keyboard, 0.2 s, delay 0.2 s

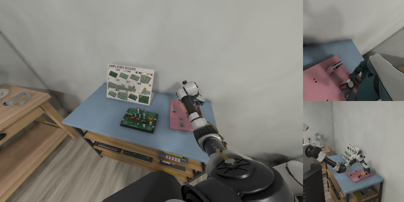R 354 573 572, 0 100 -1, 96 0 27, 20, tips 15 22 124, 15 72 125, 6 43 74, -10 40 66, -21 40 59. Base. Head -26 41. Camera 636, 1 68 73, 100 -1 0

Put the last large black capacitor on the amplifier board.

> f2
